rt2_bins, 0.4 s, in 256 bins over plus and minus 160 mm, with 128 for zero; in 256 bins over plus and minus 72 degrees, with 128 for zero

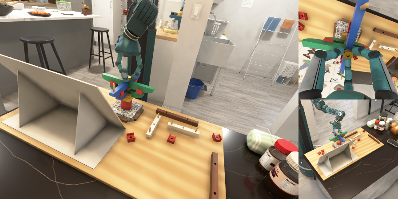R 544 -62 189, 8 3 -100, 65 75 7, 25, tips 0 -21 152, 18 10 152, -19 11 152. Base. Camera 1105 -48 444, -83 13 -54, 8 99 12

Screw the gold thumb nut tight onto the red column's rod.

0 129 128 128 126 134 212 214 128 128 128 128 128 128 128 128 128 128 128 128
